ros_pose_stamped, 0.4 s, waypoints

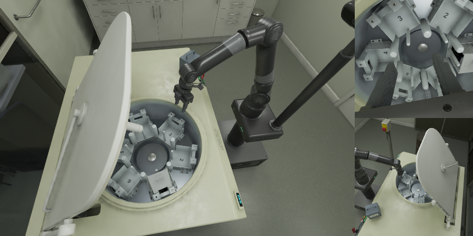R 586 84 1075, 16 8 -98, -44 90 0, 55. Camera 687 632 1832, -8 -53 -84, -99 14 1
pose: {position: {x: 0.5863, y: 0.0836, z: 1.0747}, orientation: {x: -0.226, y: 0.970, z: 0.021, w: 0.085}}
gripper: {position: 0.0545}

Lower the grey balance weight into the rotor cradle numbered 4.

pose: {position: {x: 0.5324, y: -0.0529, z: 1.0921}, orientation: {x: -0.253, y: 0.963, z: 0.024, w: 0.085}}
